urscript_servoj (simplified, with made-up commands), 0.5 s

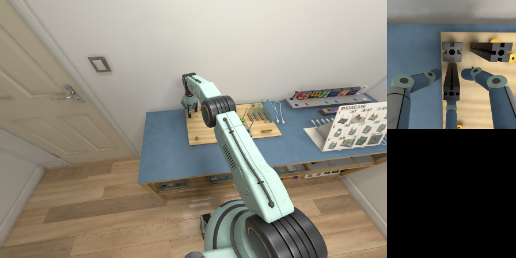R joints -11 71 34 -1 63 131, 723 142 102, 13 2 -99, -49 -87 -8, 38, tips 0 -27 147, 23 13 147, -24 14 146. Torso joints 321. Base. Head -7 53. Camera 42 200 764, 60 -8 -80, -13 -99 0
servoj([-0.1938, 1.2401, 0.5994, -0.0205, 1.1057, 2.2894])
rq_move(187)
set_thumb([0.000, -0.027, 0.147])
set_index([0.023, 0.013, 0.147])
set_middle([-0.024, 0.014, 0.146])
set_torso([0.321])
set_base([0.000, 0.000, 0.0000])
set_head([-0.1297, 0.9254])

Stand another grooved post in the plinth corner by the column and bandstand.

servoj([-0.1932, 1.2805, 0.5912, -0.0210, 1.0713, 2.2900])
set_index([0.023, 0.014, 0.147])
set_middle([-0.023, 0.013, 0.146])
